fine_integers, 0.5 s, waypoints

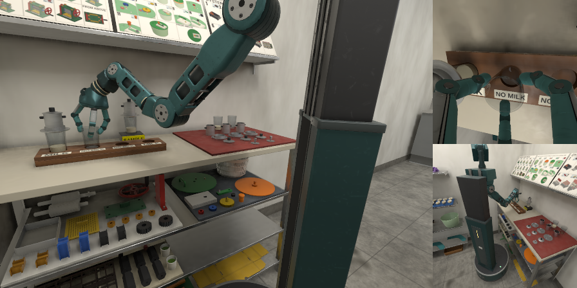R 659 -113 94, 23 7 -97, -94 -24 -24, 51, tips 0 -33 152, 30 17 152, -29 17 152. Base. Camera 34 527 266, 21 -94 -26, -97 -22 3
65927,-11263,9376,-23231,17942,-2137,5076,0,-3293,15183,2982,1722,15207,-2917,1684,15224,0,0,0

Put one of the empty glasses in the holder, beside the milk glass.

65932,-11266,8987,-23226,17941,-2137,6332,0,-4120,15210,3656,2122,15230,-3574,2075,15247,1,1,1
